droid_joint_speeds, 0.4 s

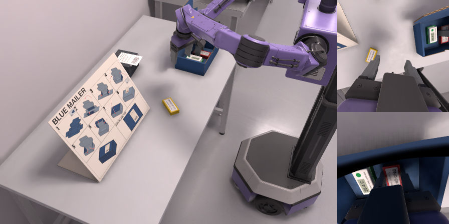R joints 104 12 53 76 -51 -70 76, 571 -62 20, 7 0 -100, -3 -100 0, 41. L joints 125 46 55 92 -41 -87 35, 566 238 198, 12 -10 -99, -47 -88 3, 70. Torso joints 711. Base. Camera 171 1344 1060, 27 -65 -72, -93 -38 0

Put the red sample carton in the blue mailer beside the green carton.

[0.01, 0.00, 0.00, 0.00, 0.00, -0.01, 0.00, 0.63, -0.31, 0.43, -0.02, -0.03, -0.34, 0.29, -0.86, 0.25, -0.003, 0.000, 0.000, 0.000]
